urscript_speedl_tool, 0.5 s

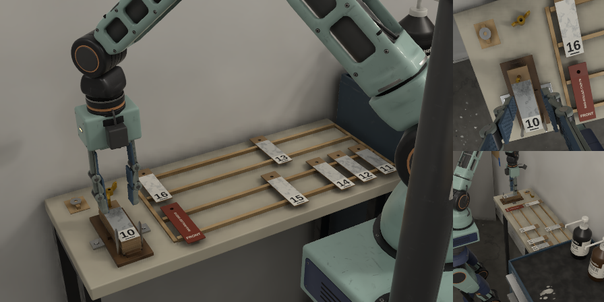R -203 654 933, 0 100 1, 88 -1 47, 44. Base. Camera 738, 0 51 86, 100 1 0

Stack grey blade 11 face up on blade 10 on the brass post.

speedl(in_tool([-0.010, 0.218, -0.027, 0.00, 0.00, 0.00]), a=5)
rq_move(173)
set_base([0.000, 0.000, 0.000])
